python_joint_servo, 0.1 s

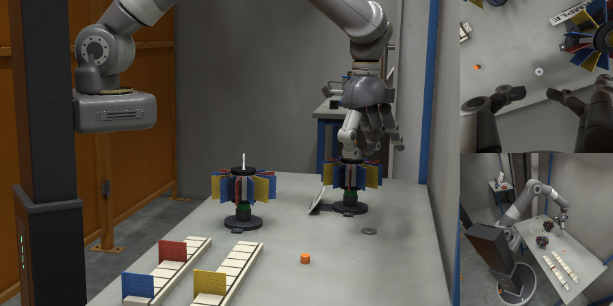R joints 39 42 -9 87 -10 61 -87, 495 -441 1034, -1 -1 -100, 93 36 -1, 35, tips 0 -30 158, 30 116 164, 0 28 160, -30 122 159. Torso joints 871. Base. Camera -359 -1433 1296, 46 87 -20, 88 -47 0
arm.servo_j([0.679, 0.726, -0.156, 1.513, -0.170, 1.065, -1.525])
arm.gripper.move(0.035)
arm.move_thumb(0.000, -0.030, 0.158)
arm.move_index(0.030, 0.116, 0.164)
arm.move_middle(0.000, 0.028, 0.160)
arm.move_ring(-0.030, 0.122, 0.159)
torso.move(0.871)
base.move(0.000, 0.000, 0.000)

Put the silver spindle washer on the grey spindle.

arm.servo_j([0.676, 0.831, -0.163, 1.469, -0.115, 0.986, -1.420])
arm.gripper.move(0.036)
arm.move_thumb(0.000, -0.031, 0.158)
arm.move_index(0.030, 0.121, 0.160)
arm.move_ring(-0.030, 0.126, 0.155)
